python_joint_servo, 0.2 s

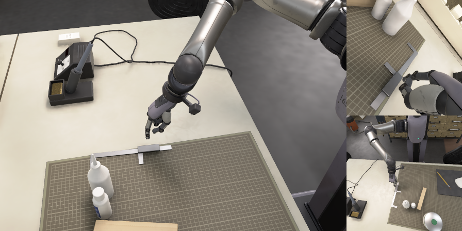R joints 112 46 52 103 75 54 -112, 528 -153 71, -20 2 -98, 97 -10 -20, 0, tips 28 65 79, 24 90 103, 5 34 54, -9 32 49. Torso joints 682. Camera 618 443 726, -13 -70 -71, -98 19 0
arm.servo_j([1.957, 0.806, 0.907, 1.800, 1.311, 0.942, -1.948])
arm.gripper.move(0.000)
arm.move_thumb(0.028, 0.065, 0.079)
arm.move_index(0.024, 0.090, 0.103)
arm.move_middle(0.005, 0.034, 0.054)
arm.move_ring(-0.009, 0.032, 0.049)
torso.move(0.682)

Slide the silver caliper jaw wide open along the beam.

arm.servo_j([2.090, 0.855, 0.942, 1.868, 1.421, 1.053, -2.009])
arm.move_thumb(0.028, 0.066, 0.079)
arm.move_index(0.024, 0.091, 0.102)
arm.move_middle(0.005, 0.034, 0.055)
